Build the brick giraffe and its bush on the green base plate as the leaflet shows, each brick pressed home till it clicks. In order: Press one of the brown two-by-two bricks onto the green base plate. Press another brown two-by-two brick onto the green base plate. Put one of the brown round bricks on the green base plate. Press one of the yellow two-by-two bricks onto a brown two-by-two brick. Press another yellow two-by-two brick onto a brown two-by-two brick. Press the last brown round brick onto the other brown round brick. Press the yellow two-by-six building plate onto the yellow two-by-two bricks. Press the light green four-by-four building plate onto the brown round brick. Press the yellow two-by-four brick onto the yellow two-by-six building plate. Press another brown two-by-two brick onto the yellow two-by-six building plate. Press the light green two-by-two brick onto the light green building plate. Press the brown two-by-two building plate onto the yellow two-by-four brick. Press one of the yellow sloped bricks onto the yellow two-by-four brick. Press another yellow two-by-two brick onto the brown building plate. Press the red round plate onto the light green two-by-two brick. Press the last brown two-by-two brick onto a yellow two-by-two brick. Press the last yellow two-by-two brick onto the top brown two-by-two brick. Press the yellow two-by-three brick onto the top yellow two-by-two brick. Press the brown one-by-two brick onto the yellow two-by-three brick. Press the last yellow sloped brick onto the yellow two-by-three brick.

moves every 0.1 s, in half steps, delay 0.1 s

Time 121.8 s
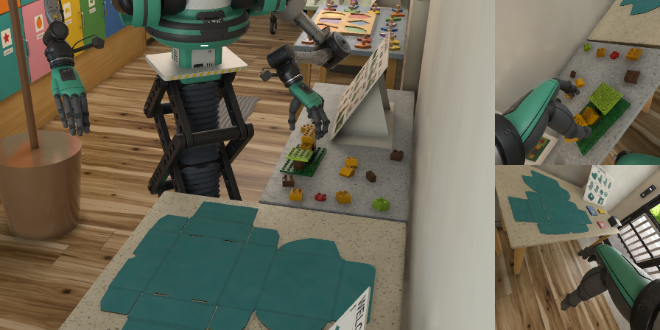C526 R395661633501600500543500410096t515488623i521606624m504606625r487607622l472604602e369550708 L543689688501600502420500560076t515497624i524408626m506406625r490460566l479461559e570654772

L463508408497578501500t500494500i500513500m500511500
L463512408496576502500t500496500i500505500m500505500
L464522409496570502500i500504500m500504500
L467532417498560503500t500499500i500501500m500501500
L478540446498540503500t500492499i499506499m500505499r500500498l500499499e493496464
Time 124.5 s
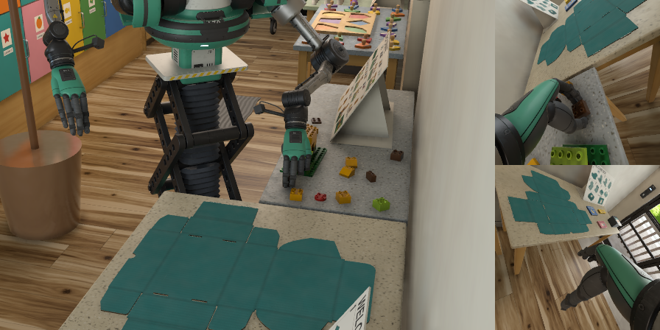C526 R395661633501600500543500410096t515488623i521606624m504606625r487607622l472604602e369550708 L529711653500600500503500600034t515478625i523430626m506428625r490460566l479461560e565655754

Lt500499500i500502500m500505500
Lm500505500
Lt500491498i500506499m500503499
Lt501478494i499511497m500507497r500500497l500500498
Lt503467489i498516495m499512495l501500497
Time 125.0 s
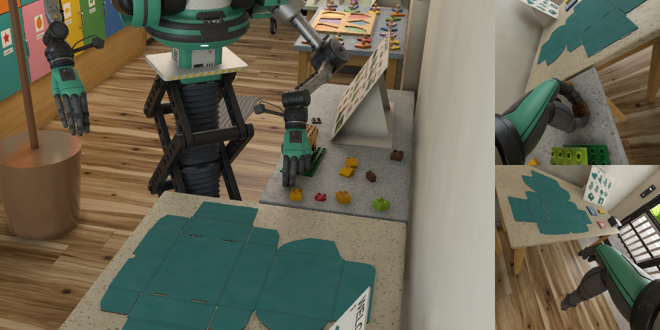C526 R395661633501600500543500410096t515488623i521606624m504606625r487607622l472604602e369550708 L529711653500600500503500600029t515477625i524433626m506433626r490460566l479461560e565655754

Lt504466487i497517494m499514494r500500497
Li497518494m499515494r500500497l501499497
Lr500500497
Lt504468488r500500497l500500498
Lr500500497l500500498
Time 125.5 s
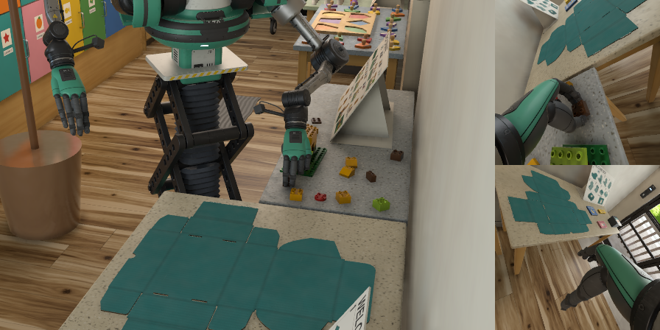C526 R395661633501600500543500410096t515488623i521606624m504606625r487607622l472604602e369550708 L529711653500600500503500600026t515474624i523434626m506433625r490460562l479460555e565655754

hold
L500494500r500499497l500499498
L500472500
L501446503500496500500
L506424517500478500500r499499499l500499498
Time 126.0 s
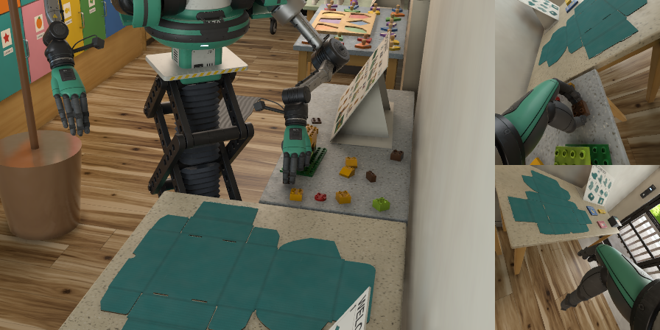C526 R395661633501600500543500410096t515488623i521606624m504606625r487607622l472604602e369550708 L529707653500600500502500600026t515474625i523434626m506433625r490459557l479459553e566654754

L513414535500460500500
L519430552500444500500
L524452564499432502500r500499499e503506527
L527470570499428502500e497510526
L528478569500426500500e488516521
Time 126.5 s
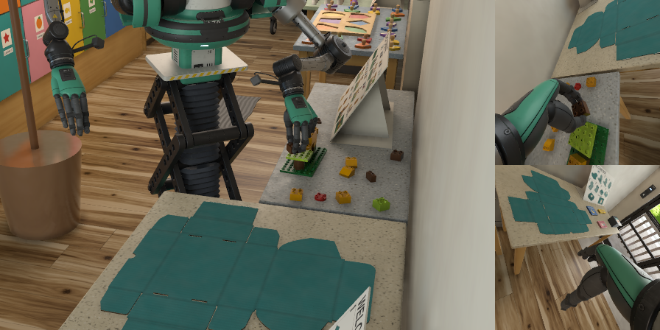C526 R395661633501600500543500410096t515488623i521606624m504606625r487607622l472604602e369550708 L533689664499600498458502591026t515474625i523434626m506433625r490458556l478458551e568653760

L527484570502426501500e482518515
L526486572500428500500
L528490576501430498500
L528496576501436498500
L521510556501454498500
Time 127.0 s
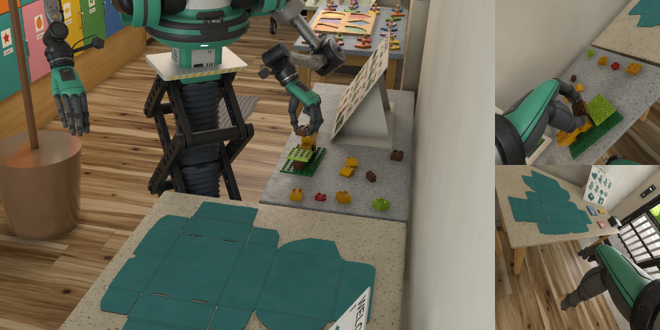C526 R395661633501600500543500410096t515488623i521606624m504606625r487607622l472604602e369550708 L541685683500600496412502547026t515474625i523434626m506433625r490457556l478458551e565658766

L514524533503472499500
L506520515
hold
hold
L500500500
L500502500
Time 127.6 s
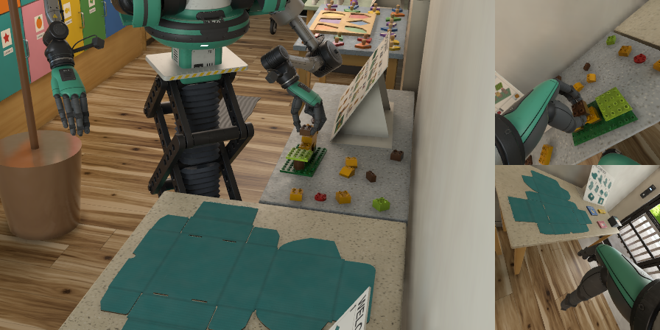C526 R395661633501600500543500410096t515488623i521606624m504606625r487607622l472604602e369550708 L543689690501600497405502530026t515474625i523434626m506433625r490457556l478458551e563660770

L500510500
L500518500502498501500
L500524500
L500526500500500500500
L500524500e503498506
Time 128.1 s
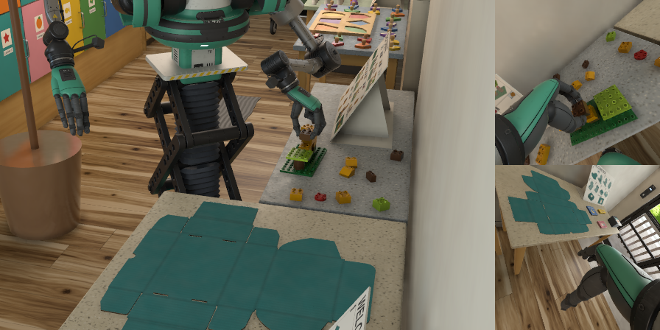C526 R395661633501600500543500410096t515488623i521606624m504606625r487607622l472604602e369550708 L543693690501600498405501530026t515474625i523434626m506433625r490458556l478458551e562661770

L501520503
L502514501
L500512500t505468488
L500514500
L500520500
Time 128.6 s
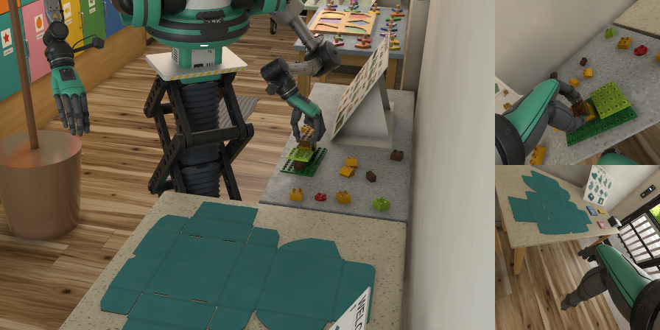C526 R395661633501600500543500410096t515488623i521606624m504606625r487607622l472604602e369550708 L543697690501600498405502530026t515474624i523434626m506433625r490457556l478458551e562661772

L500522500
L500520500
L500522500
L500520500t504467487
L499514502
L499510502
